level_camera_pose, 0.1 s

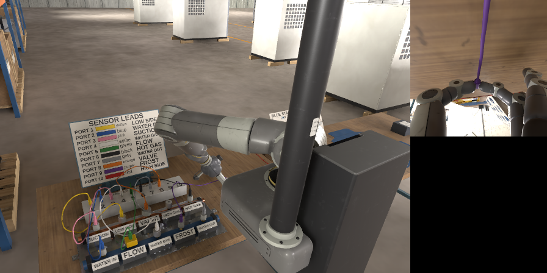R 120 859 1226, 51 78 35, -41 -13 90, 6, tips 0 -18 158, 30 101 174, 0 12 161, -30 105 172. Base. Camera 898, 1 45 89, 100 -3 0
R530715556551578535459487590006t500500500i500500500m500500500r500500500 B500500500

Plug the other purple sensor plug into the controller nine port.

R530713556551578535459487590000t500509495i500495502m500486491r500495503
